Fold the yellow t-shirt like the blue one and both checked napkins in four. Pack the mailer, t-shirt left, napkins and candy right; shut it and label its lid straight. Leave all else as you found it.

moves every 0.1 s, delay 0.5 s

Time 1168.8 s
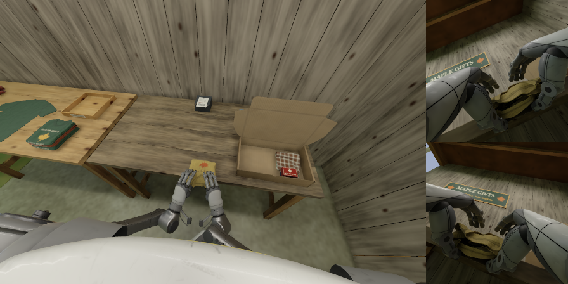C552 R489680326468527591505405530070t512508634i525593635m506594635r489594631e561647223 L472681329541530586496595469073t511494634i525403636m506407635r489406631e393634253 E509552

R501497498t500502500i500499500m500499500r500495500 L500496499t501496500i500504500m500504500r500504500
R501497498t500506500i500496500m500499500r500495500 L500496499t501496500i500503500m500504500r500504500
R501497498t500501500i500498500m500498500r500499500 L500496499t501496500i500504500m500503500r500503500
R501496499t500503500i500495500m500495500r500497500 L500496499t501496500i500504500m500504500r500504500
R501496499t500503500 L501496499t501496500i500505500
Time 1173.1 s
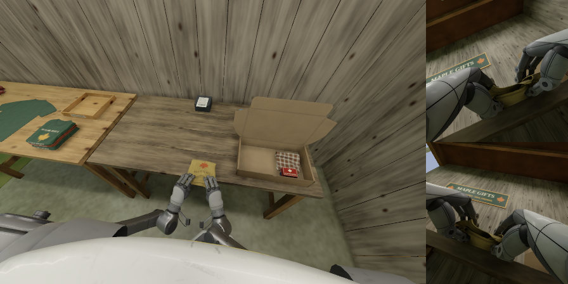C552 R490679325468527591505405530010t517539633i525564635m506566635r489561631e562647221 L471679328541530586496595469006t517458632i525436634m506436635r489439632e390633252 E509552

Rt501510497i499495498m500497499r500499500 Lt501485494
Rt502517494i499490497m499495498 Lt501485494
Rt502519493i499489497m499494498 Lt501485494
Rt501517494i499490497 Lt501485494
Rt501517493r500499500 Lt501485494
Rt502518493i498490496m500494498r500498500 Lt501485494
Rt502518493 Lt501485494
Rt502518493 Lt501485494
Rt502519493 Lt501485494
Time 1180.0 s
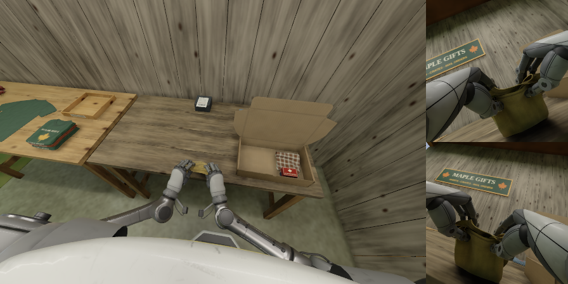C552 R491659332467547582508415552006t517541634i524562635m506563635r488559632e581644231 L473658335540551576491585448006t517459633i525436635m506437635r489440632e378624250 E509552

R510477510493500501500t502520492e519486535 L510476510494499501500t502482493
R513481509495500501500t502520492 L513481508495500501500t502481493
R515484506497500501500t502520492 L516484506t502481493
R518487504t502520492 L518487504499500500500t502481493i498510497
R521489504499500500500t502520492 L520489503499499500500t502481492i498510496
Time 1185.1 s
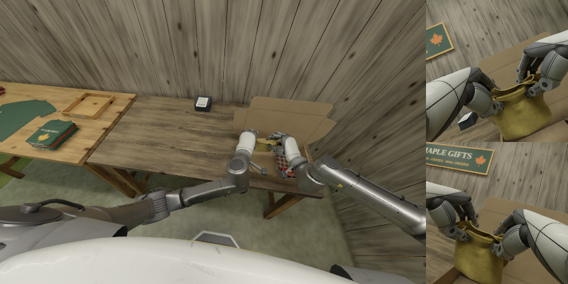C552 R566631353464565567512432573006t517541634i524562635m506563635r488559632e642595241 L547631356537571560489568427006t517459634i525437635m506438635r489442632e445639283 E509552

R502512510493500500500t502520492e497481526 L501511510494500500500t502480492
R502512507495501500500t502520492e497486521 L500511507496500500500t502480492
R501511505496501500500t502520492e496493516 L499512505497500501500t502480492
R500511504497500500500t502520492e496496513 L499512505497500501500t502480492
R499511504497500500500t502520492 L500511504497500500500t502480492
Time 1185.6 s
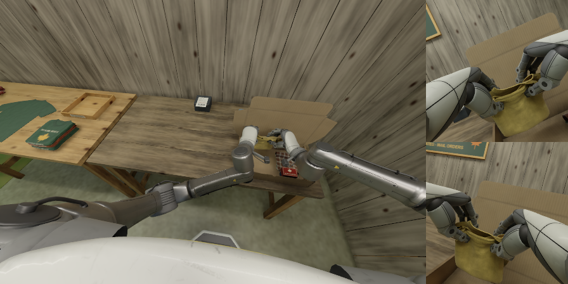C552 R570638362462573557513443581006t517541634i524562635m506563635r488558632e643584255 L551638365535579550487556418006t517460634i525437634m506438635r489442632e451635288 E509552

R499511503497500500500t502520492 L500511503497500500500t502480492
R499510503497500500500t502520492 L499510503497500500500t502480492
R499510501497500500500t502520492e496498510 L499509502498500500500t502480492
R499509501498500500500t502520492e496497511 L499509501498500500500t502480492
R499508500498500500500t502520492e496498509 L499508500498500500500t502480492
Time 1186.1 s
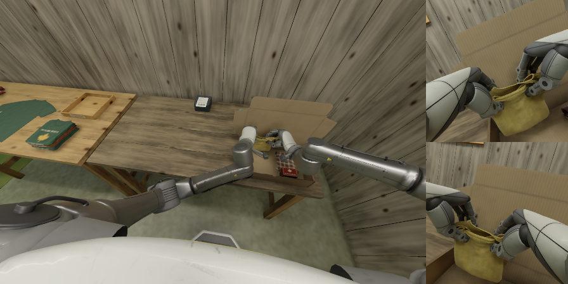C552 R571646366462577551514450586006t517541634i524562635m506563635r489558632e642578264 L552646369534584543487549414006t517460634i525437634m506438635r489442632e453634290 E509552

R499507500498500500500t502520492e496499508 L499507500498500500500t502480492
R499503500t502520492e497499506 L499504499t502480492
Rt502520492 Lt502480492
Rt502520492 Lt502480492
Rt502520492 Lt502480492
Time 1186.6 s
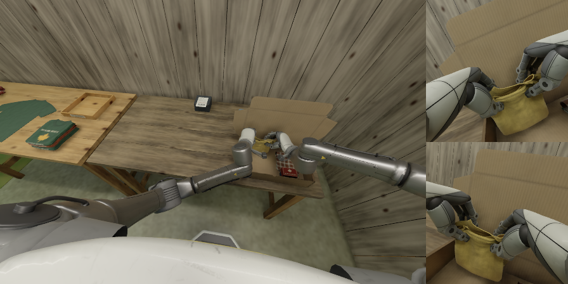C552 R571652368461579547514455588006t517541634i524562635m506563635r489558632e640578269 L552652371534586539486545412005t517460634i525438634m506438635r489442632e454634290 E509552

Rt502520492 Lt502480492
R499499499t502520492 Lt502480492
Rt502520492 L498498499t502480492
R498499498t502520492 Lt502480492
Rt502520492 Lt502480492
R498498499t502520492 L498499499t502480492
Rt502520492 Lt502480492
Rt502520492 Lt502480492
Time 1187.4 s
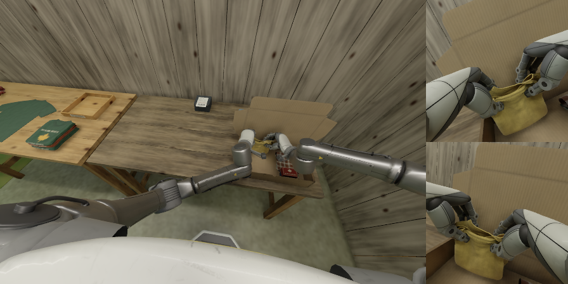C552 R571654368461580546514456589006t517541634i524562635m506563635r489558632e639577271 L552654371534587537486543411005t517460634i525438634m506438635r489442632e454634290 E509552

Rt502520492 Lt502480492
Rt502520492 Lt502480492
Rt502520492 Lt502480492
Rt502520492 Lt502480492
Rt502520492 Lt502480492
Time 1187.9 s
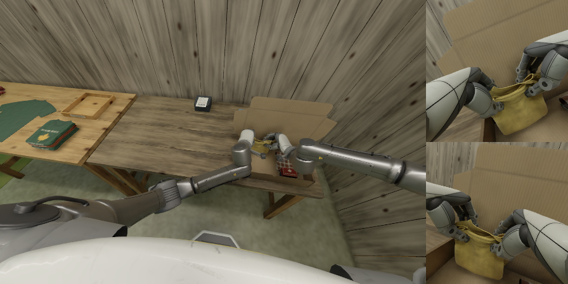C552 R571654368461580546514456589006t517541634i524562635m506563635r488558632e639577271 L552654371534587537486543411005t517460634i525438634m506438635r489442632e453634290 E509552

Rt502520492 Lt502480492
R499499500t502520492 L499499500t502480492
R499499503t502520492 L499499502t502480492
R499499505t502520492e497495509 L499499505t502480492
R499500506t502520492e496495511 L499500506t502480492
R499501506t502520492e496497509 L499500506t502480492
R499501505t502520492 L499501505t502480492
R499501504t502520492 L499502503t502480492
R499503501500499500500t502520492 L499503501t502480492
R499504499t502520492 L499504499501500500500t502480492
R499506498t501513496i499492498m500496499 L498506497t502480492
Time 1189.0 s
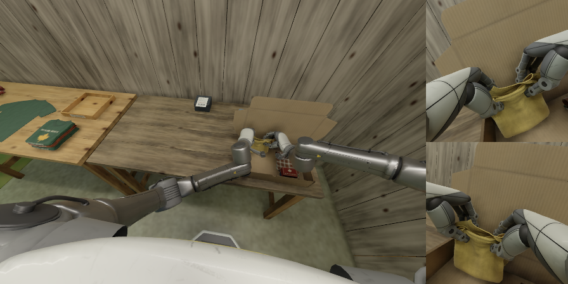C552 R571654371461580546514456589006t517541634i524562635m506563635r489558632e638576273 L552654373533587537486543411005t517460634i525438634m506438635r489442632e454633291 E509552

R498507496t501511496i499494498 L498507495t502480492
R498505493t501512496i499493498 L498506494t502480492
R498503491t501513496r500499500 L498504492t502480492
R498502489t501514496 L497502489t502480492
R497502487t501514495i499493497 L497502487t502480492
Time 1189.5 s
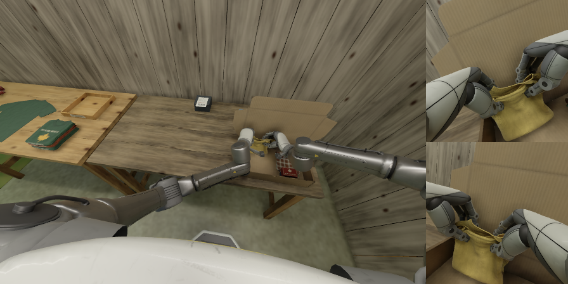C552 R571657372461580545513456589006t517540634i524562635m506563635r489558632e637577275 L552657375533586538486544411005t517460634i525438634m506438635r489442632e454633291 E509552

R497502486t501515495i499492497m500495498r500499499 L497502486t502480492e496503495
R497502486t501516494 L497502486t502480492
R497503486t502516494 L497503486499500500500t502480492
R497504487499500500500t502516494i499491497r500499500 L497504487t502480492
R497505488t502517494 L497505488499500500500t502480492
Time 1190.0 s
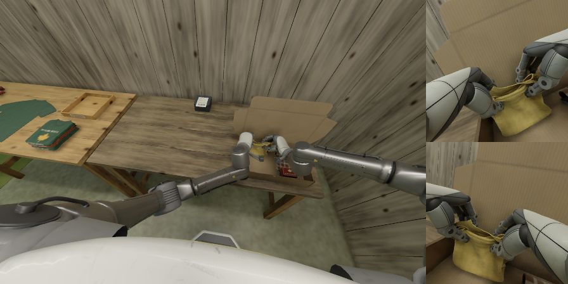C552 R571660368461580545514456589006t517540634i524561635m506563635r488558632e637579272 L551660371533586538486544411005t517460634i525438634m506438635r489442632e453635288 E509552

R497506488498500500500t502517494 L497505488498500500500t502480492
R497506488t502517494m500494498 L497506488t502480492
R497506489499500500500t502518494 L498506489499500500500t502480492
R498506489499500500500t502518494i498490497 L498506490499500500500t502480492
R498506490t502519493 L498506490499500500500t502480492
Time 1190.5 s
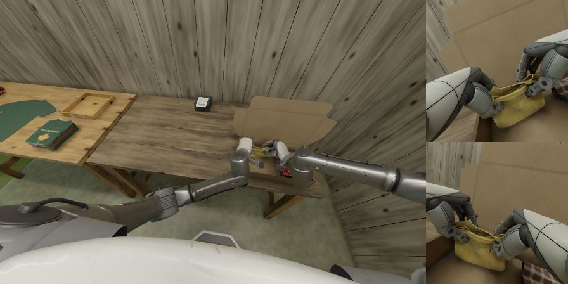C552 R570662361461580545514457589006t517540634i525561635m506563635r488558631e639581269 L551662364533587537486543411005t517460634i525438634m506438635r489442632e451637284 E509552

R498506491498500500500t502520492r500499500 L498506491498500500500t502480492
R497505492t502521492i499489496m500493497 L498505492t502480492
R498505494499500500500t502521492r500498500 L498505494499500500500t502480492e498500501
R498505494499500500500t502521492 L498505494499500500500t502480492
R498504495499500500500t502522492 L498505495t502480492
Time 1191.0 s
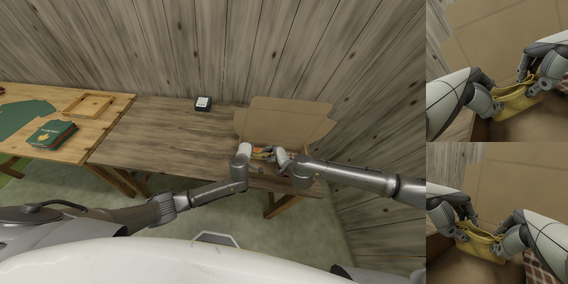C552 R569666355461581543514459590006t517539634i525561635m506563635r488557632e639583266 L550666358533588535486541410005t517460634i525438634m506438635r489442632e450639280 E509552

R498504495499500500500t502522491i497489495 L498504495498500501500t502480492
R499503495499500500500t502523491 L498503495t502480492
R499503496499500500500t502523491 L498503496t502480492
Rt502523491 Lt502480492
Rt502523491 Lt502480492
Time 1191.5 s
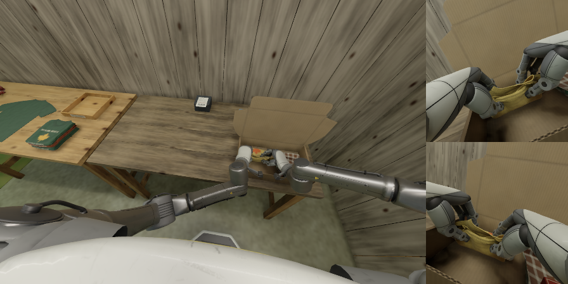C552 R568669352460582541514461591006t517540634i526560635m507563635r488557632e639584265 L549669355533588533486539409005t517460634i525438634m506438635r489442632e449640278 E509552

Rt502523491 Lt502480492
Rt502523491 Lt502480492
Rt502523491 Lt502480492
Rt502523491 Lt502480492
Rt502523491 Lt502480492
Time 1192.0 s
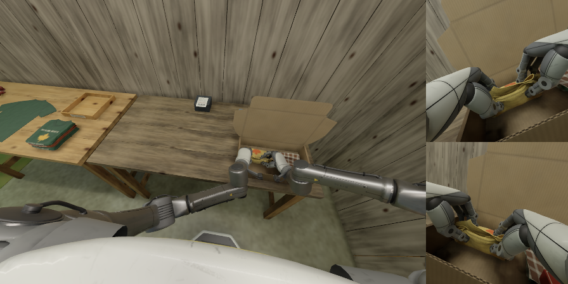C552 R568671350460583540514463592006t517540634i524560635m507562635r488557632e639585265 L549671353532589532486538408005t517460634i525438634m506438635r489442632e449641276 E509552

Rt502523491 Lt502480492
Rt502523491 Lt502480492
Rt502521492i499489496r500499499 Lt502481493i499509497m500507498
Rt501514495i499493498m500495498r500502499 Lt501488496i499506499m500504499r500498500
Rt500503499i500501500m500500499r500506499 Lt500499499i500500501m500498499r500494500
R498498499t499495500i500506500m500504500r500509500 L500499498t499505500i500496501m500495500r500491500
R498498498t500498500i500503500m500501500r500505500 L500498498t500503500i500498500m500497500r500495500
Rt499495500i500505500m500503500r500506500 L499498498500501499500t499505500i500495500m500495500r500495500
Rt500498500i500502500r500503500 Lt500503500i500498500m500498500r500498500
R499498498t499494499i500505500m500505500r500505500 L499498499t499505500i500495500m500496500r500495500
Rt500499500i500501500m500501500r500501500 L499498498t500502500i500498500m500498500r500497500
R499498498t499497500i500504500m500504500r500504500 L499497498t499504500i500495500m500495500r500495500
R499497498 L499498498t500502500i500498500m500498500r500498500
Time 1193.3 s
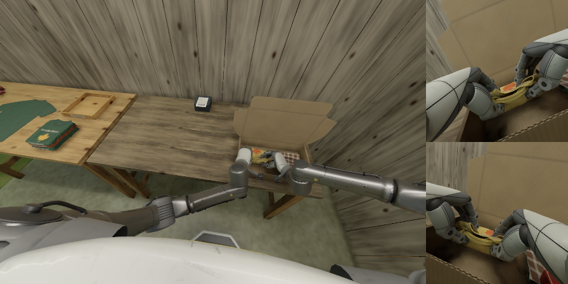C552 R568671350460583540514463592013t516536635i525565635m507565635r488565631e639585265 L549671353532589532486538408013t516464634i525435636m507434635r489434632e449641276 E509552

R499497498t499495500i500506500m500506500r500506500 L499498498t499505500i500495500m500496500r500495500
R499497497t500499500i500501500m500501500r500502500 L498497497t500502500i500498500m500498500r500498500
R498496496t499496500i500503500m500503500r500504500 L498496497t499504500i500496500m500495500r500496500
R498495495t500498500m500501500r500501500 L498496496t500502500i500498500m500498500r500498500
R499495496t499495500i500505500m500505500r500504500 L499495495t499505500i500496500m500496500r500495500
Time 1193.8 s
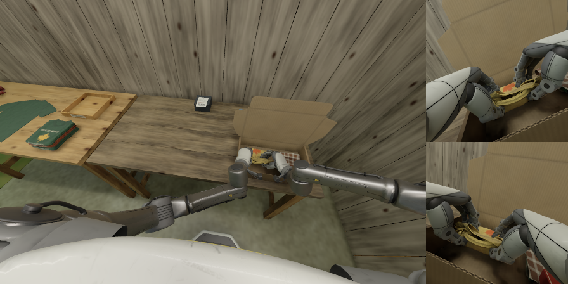C552 R568670350460583540514463592022t515531634i525569635m507569635r488570631e639585264 L549670352533589531485538409024t515469634i525429635m507429635r489429632e448641276 E509552

R499495496500499500500t500497500 L499495495t500503500r500497500
R498495495i500502500 L499495496t500503500i500497500m500497500
R498495495t499496500i500504500m500504500r500504500 L498495496t499505500i500495500m500495500r500496500
R498495496t499493500i500507500m500507500r500507500 L498494496t499508500i500492500m500492500r500492500
R498494496t500498500i500501500m500501500r500502500 L498494496t500502500i500499500m500499500r500498500
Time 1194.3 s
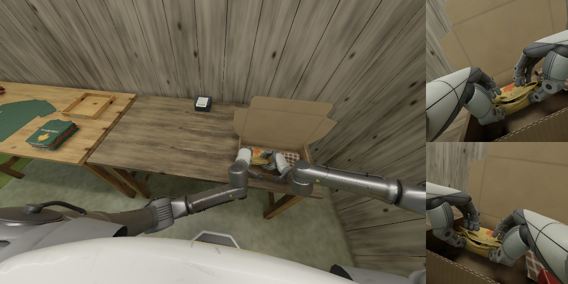C552 R567669348460583540514463592032t515526634i525575635m507575635r488576631e640584264 L549669351533589531485538409034t514474634i525424636m507424635r489423632e448641275 E509552

R498494496t500497500i500502500m500502500r500502500 L498495496t500502500i500498500m500498500r500498500
R499494496t499495500i500505500m500504500r500505500 L499495496t499504500i500496500m500496500r500496500
R499495496t500499500i500501500m500501500r500501500 L499494496t500501500i500498500m500498500r500499500
R499495496t500498500i500503500m500503500r500503500 L499494496t500503500i500497500m500497500r500497500
R498494496t499495500i500505500m500505500r500505500 L498495496t499505500i500495500m500495500r500494500
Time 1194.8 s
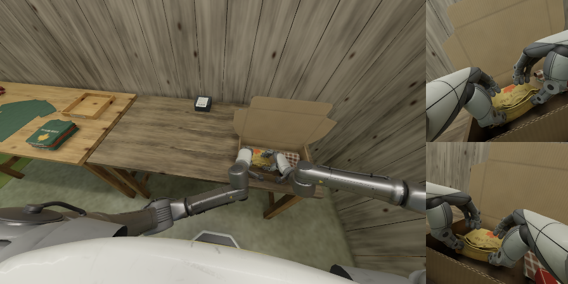C552 R567667346460583540514463592046t514520634i525582635m507582635r488582631e641582263 L548667349533589531485538409049t513482634i525417636m507416635r489416632e448642274 E509552

R498494496t499491500i500509500m500509500r500509500 L498494496t499507500i500493500m500493500r500492500
R498494497t500499500i499500500m499500500r501500500 L498494496t500501500i500499500m500499500r500499500
R499494497t500499500i500501500m500501500r501500500 L499494496t500502500i500499500m500499500r500499500
R499494497t500497499i500503500m500503500r500503500 L499494497t500503500i500498500m500498500r500498500
R498494497m500505500 L499494497e500499504
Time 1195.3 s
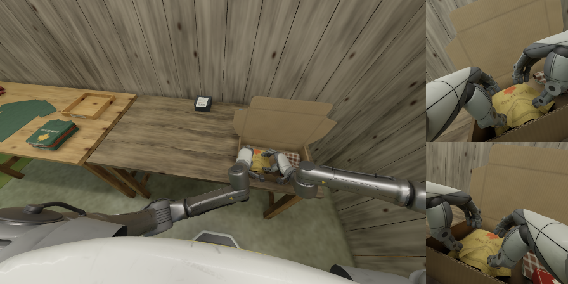C552 R567664344460583540513463592052t513517634i525585635m507585635r488586631e642580262 L548664347533589531485538409055t513485634i525413636m507413635r489413632e447642273 E509552

R498494497 L498494497
R499494497t500499500 L498494497
R499494496 L499494497
R499493496 L499494497
R499493497 L499494497
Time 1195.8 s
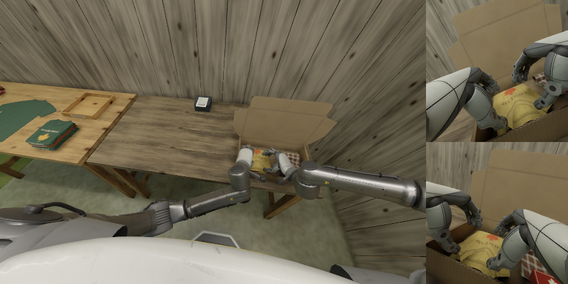C552 R567662343460583540514463592065t512510634i525592636m507591635r489592631e643578261 L548661346533589531485538409067t512491634i525408636m507408635r489407632e447642273 E509552

R499494498 L499494497
R499494498 L498494497
R499494497 L498493498
R499494497501500500500 L498493498
R500493498 L498494498501500500500
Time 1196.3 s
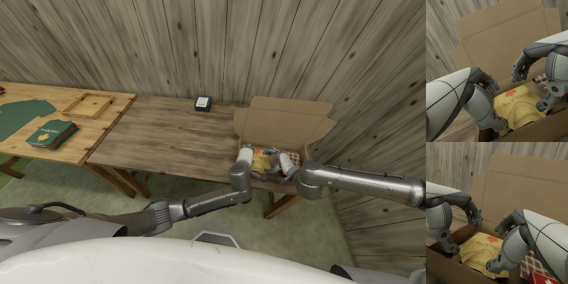C552 R566659342460583540513463592071t512507634i525594636m506594635r489595631e644576261 L548659345533589531485538409070t511493634i525406636m507406635r489405632e447642273 E509552

R501493498 L497494498
R500494497 L497494498
R500494497501500500500 L497494498
R501494498 L497494498
R501494498 L497494498501500499500
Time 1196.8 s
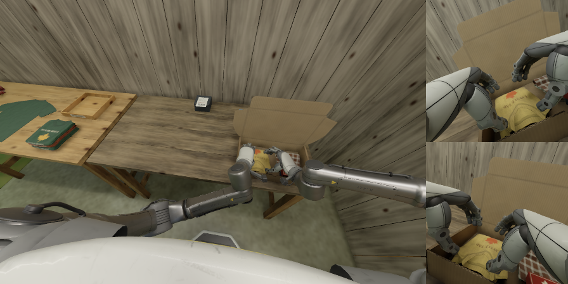C552 R566656341460582540514462592071t512507634i525594636m506594635r489595631e645574260 L547655344533589531485538409070t511493634i525406636m507406635r489405632e447642273 E509552

R501494498 L497494498
R501494498 L497494498
R501494498501500499500 L497494499
R501494498 L497494499
R501494497 L497494499501500500500e499498504
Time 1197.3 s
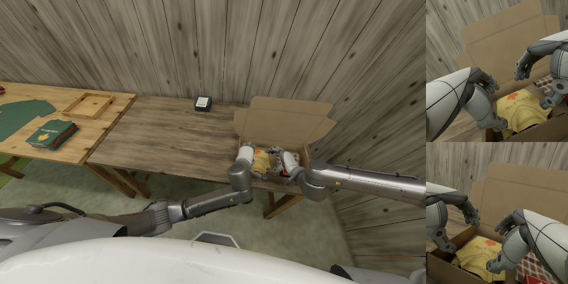C552 R567653340460582541514461591071t512507634i525594636m506594635r489595631e646572258 L546653343533589532485538409070t511493634i525406636m507406635r489405632e447642273 E509552

R501494498 L497494498e499498504
R502494498 L496494498
R502494498501500500500 L496495499
R501494498 L497494499
R501494498 L497494498501500500500
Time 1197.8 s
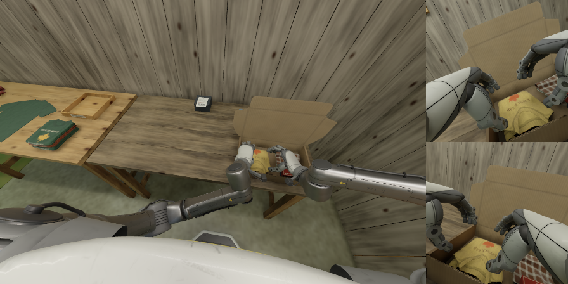C552 R569650339461582541513460591071t512507634i525594636m506594635r489595631e647570257 L545650343534588533486539409070t511493634i525406636m507406635r489405632e446642272 E509552

R501494498 L497494498
R501495498 L497496499
hold
hold
R499499499
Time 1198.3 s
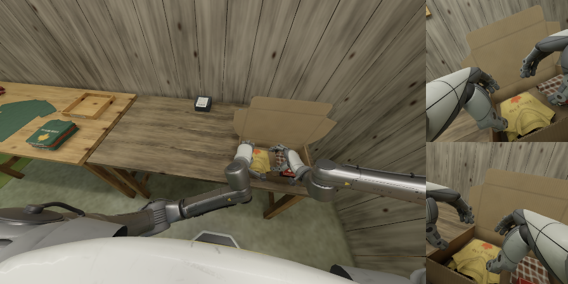C552 R570648338461582542513460591071t512507634i525594636m506594635r488595631e648568256 L544647342534588533486540409070t511493634i525406636m507406635r489405632e445642273 E509552

hold
R501498499500499499500t500499500i500501500m500501500r500501500 L498497499500501501500i500499500m500499500
R506495498500496497500 L495495499501504502500
R510493498500494496500 L494494500501506503500
R511493498500493495500 L493493501501507504500
R512492498500492494500i500501500r500501500e503478498 L493492501501508505500t500501500i500499500m500499500r500499500
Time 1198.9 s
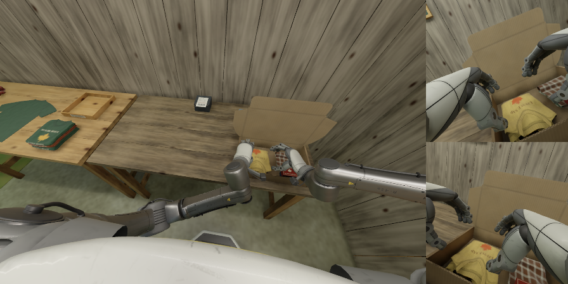C552 R571646338461582542513460591071t512507634i525594636m506594635r488595631e648566255 L543646342534588534486541410070t511493634i525406636m507406635r489405632e445642273 E509552

R514492497500492493500e501474502 L492492501501509505500
R514491497500491493500t500499500m500501500e502472501 L492491502500509505500t500501500r500498500
R515490498500491493500e501474500 L492490502500510505500
R516490498499490492500t500499500i500501500m500501500r500501500e500475498 L492491502501511506500t500501500i500499500m500499500
R516491497499490492500e499475500 L491491502501511506500
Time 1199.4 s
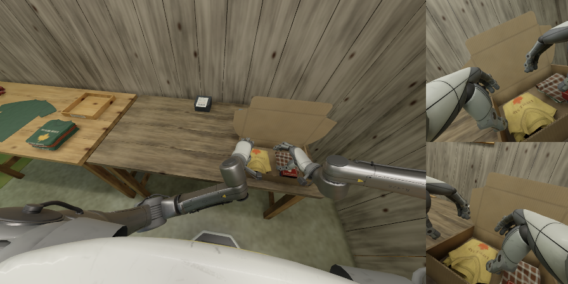C552 R576644337462584539502459591072t511507634i525595636m506595635r488596631e650560253 L541644343532589532475541412071t511493634i525405636m507405635r489405632e441641277 E509552

R517491497500489492500e499477498 L491490502501512506500
R518490498500489491500e499478497 L491490503501512507500
R518491497499488490500t500499500i500501500m500501500r500501500e498478499 L492492503501513507500t500501500i500499500m500499500r500499500
R518491498499488490500e498482498 L492491503501513507500
R517492498500487490500t500499500m500501500e498483499 L492492503501513507500t500501500
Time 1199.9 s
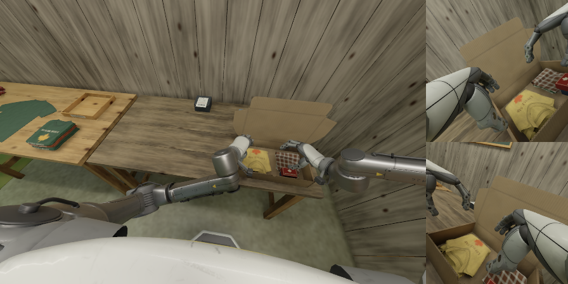C552 R585639336468589532481461590074t511506634i525596636m507596635r488597631e651546252 L537639344528592528455538419074t511494634i525404636m507404635r489403632e433636287 E509552

R517493498500487490500t500499500 L492493504501514508500t500501500
R517493498499487490500t500499500i500501500m500501500r500501500 L493493504501514508500t500501500i500499500m500499500r500499500
R517495498499487490500 L494495504501514508500
R517497498501486490500 L494496504503515507500
R517498498504486490500 L494498504505515506500
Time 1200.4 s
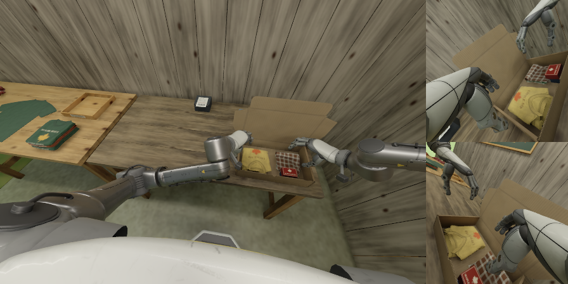C552 R595635335477594526455467583076t511505634i525597636m507597635r488598631e650534250 L533635346521595524432532434075t511495634i525403636m507403635r489402632e424627300 E509552

R518499498507487491500t500499500i500501500m500501500r500501500 L495499503507515505500t500501500i500499500m500499500
R519499498509487493500 L495499504510515504500
R520500500510486493500t500499500 L495500505511515503500t500501500r500499500
R520500502511486493500t500499500 L495501507511515503500t500501500
R520500504511486494500t500499500i500501500m500501500r500501500 L495502508511515503500t500501500i500499500m500499500
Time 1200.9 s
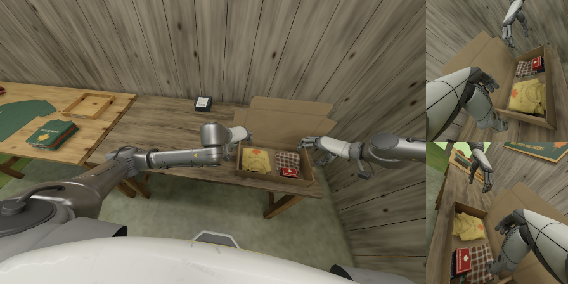C552 R606634334489597522430477568077t511504634i525598636m507598635r488599631e650531247 L530633348514596524413523456077t511495634i525402636m507402635r489401632e417614313 E509552

R520501505511486494500t500499500 L495501509511514502500
R519501506511486493500t500499500m500501500e501519497 L496501509511514502500t500501500r500499499
R519501507510487493500t500499500e501521500 L496501510511515503500
R518501507510487493500t500499500i500501500m500501500r500501500e501521502 L497501510510515503500t500501500i499499500m500499500r500499500
R517501508510487493500t500499500 L498501511510514503500
